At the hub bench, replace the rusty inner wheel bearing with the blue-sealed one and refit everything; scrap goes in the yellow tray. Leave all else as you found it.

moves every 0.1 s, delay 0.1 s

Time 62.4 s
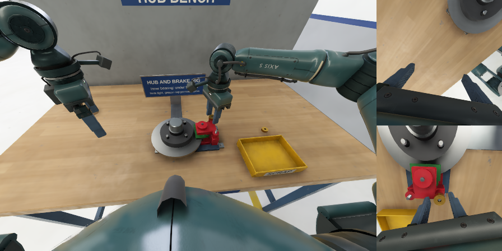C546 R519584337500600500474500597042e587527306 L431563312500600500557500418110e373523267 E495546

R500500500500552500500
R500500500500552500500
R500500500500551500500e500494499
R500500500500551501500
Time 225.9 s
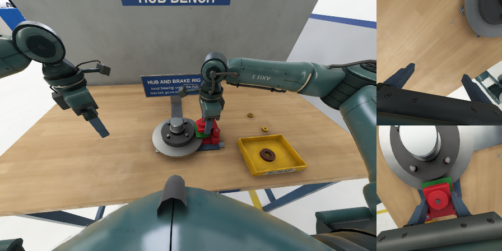C546 R512588329500600500490500600052e584535308 L426570317500600500565500424109e372529267 E495546

R500505500
hold
hold
R500499500
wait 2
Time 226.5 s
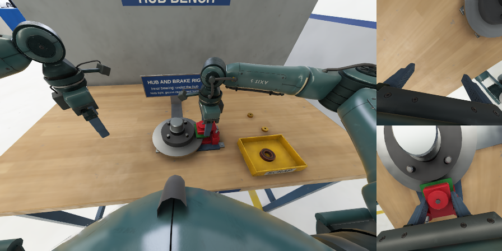C546 R512590329500600500490500600052e584536308 L426570317500600500565500424109e372529267 E495546

hold
R500501500500500500515
R500502500
hold
R500499499
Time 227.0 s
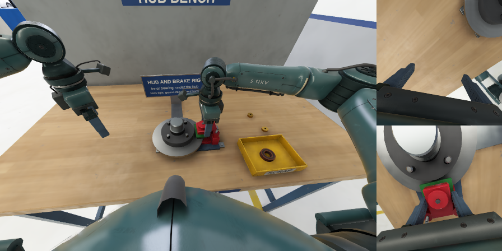C546 R512590329500600500490500600061e584536308 L426570317500600500565500424109e372529267 E495546

R500491499
R501481500
R503469502
R509463505500500500482
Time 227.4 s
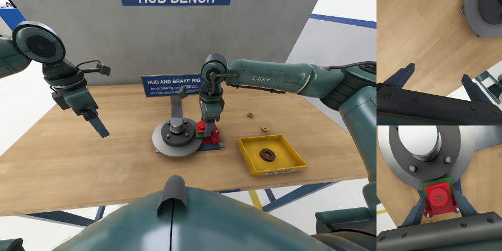C546 R512588329500600500490500600067e585534308 L426570317500600500565500424109e372529267 E495546

R523476513500501500500
R537495521
R543507525499502500500
R544512525
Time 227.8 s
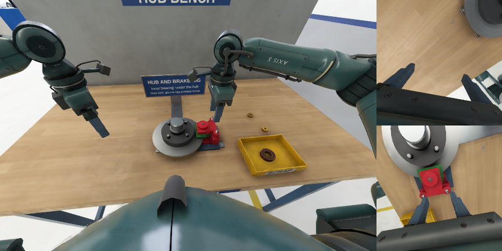C546 R522576334500600500491500600049e591531305 L426570317500600500565500424109e372529267 E495546

R544513525500502500500
R544514525
R544514525501502499500
R544514524
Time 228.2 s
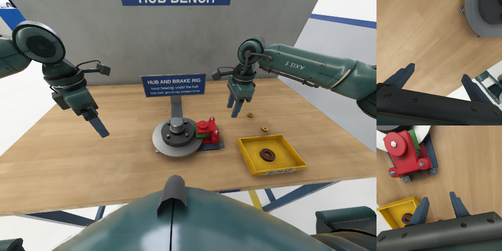C546 R541582346499600500494500600049e600534299 L426570317500600500565500424109e372529267 E495546

R544513524500502499500e510501491
R543513524500502500500
R540514523
R534517519500501500500
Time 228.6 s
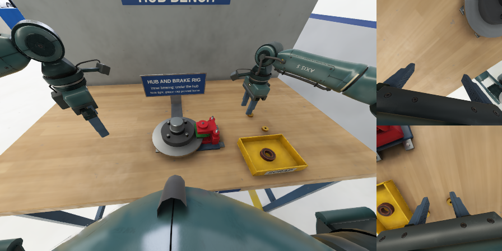C546 R560587356500600500497500600049e604535296 L426570317500600500565500424109e372529267 E495546

R521518512
R509516505501501499500
R502509501
R500503500
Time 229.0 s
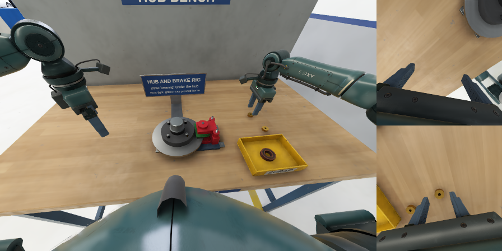C546 R570595362500600500498500600049e605539295 L426569317500600500565500424109e372529267 E495546

hold
hold
R500506500
R500513500500500500489
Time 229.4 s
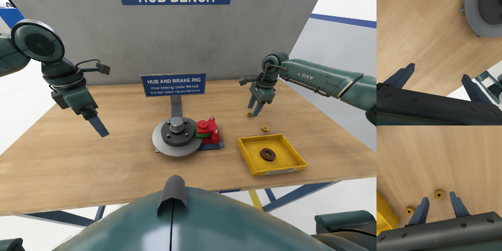C546 R570596362500600500499500600049e605539295 L426569317500600500565500424109e372529267 E495546

R500516500
R500513500
R500507500
R500502500
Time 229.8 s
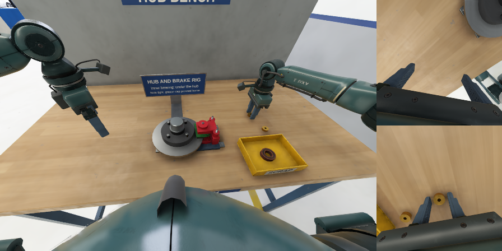C546 R570601362500600500499500600038e604541295 L426570317500600500565500424109e372529267 E495546

hold
R500500500500500500476
hold
hold
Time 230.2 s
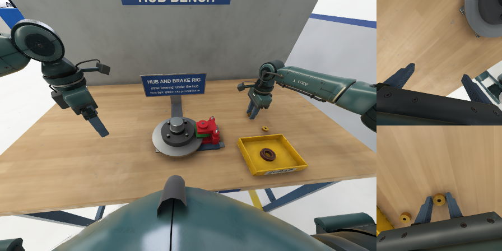C546 R570602362500600500499500600032e604541295 L426570317500600500565500424109e372529267 E495546

hold
hold
hold
R498493499500497500500
R494486497500493500500
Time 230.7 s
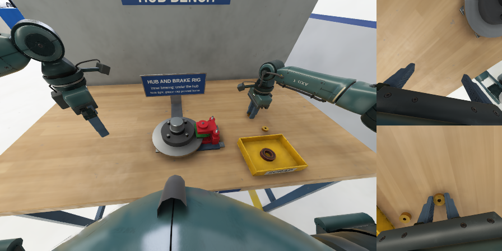C546 R570602362500600500498500600025e604541295 L426569317500600500565500424109e372529267 E495546

R485483493500483500500
R475483489500471500500
R467482485499461500500
R462480483499455500500
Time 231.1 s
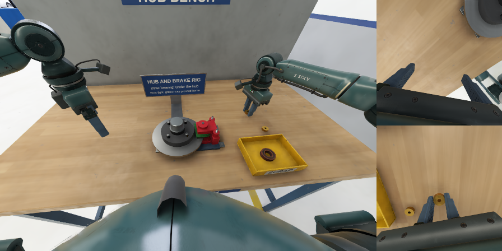C546 R562594358500600500465500594025e604539295 L426569317500600500565500424109e372529267 E495546

R459480482500453500500
R459480481500452500500e489490509
R459479481500452500500e487489510
R459479482500452500500e483490512
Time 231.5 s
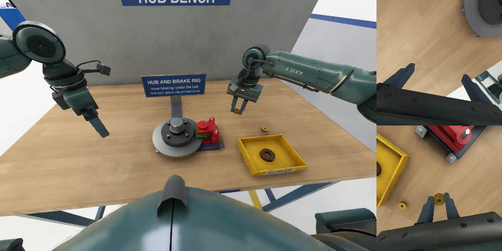C546 R544586350500600500412500547025e601537299 L426571317500600500565500424109e372530267 E495546

R460480482499452499500e480491513
R461480482499454500500
R466482484500459500500
R472486487500466500500
